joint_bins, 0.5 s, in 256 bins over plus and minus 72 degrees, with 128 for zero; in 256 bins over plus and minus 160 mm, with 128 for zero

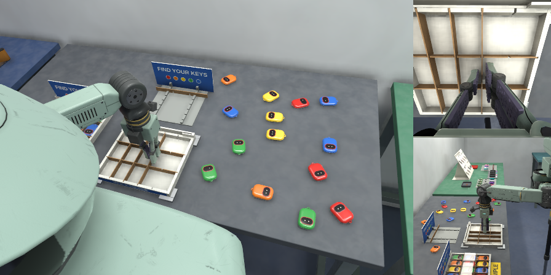R joints -90 102 89 124 79 84 -33, 581 182 35, 0 0 -100, -1 -100 0, 12. Torso joints 617. Base. Camera 117 -201 736, 60 26 -75, 30 -95 -9

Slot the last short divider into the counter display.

140 132 129 109 124 127 103 26 128 128 128 128
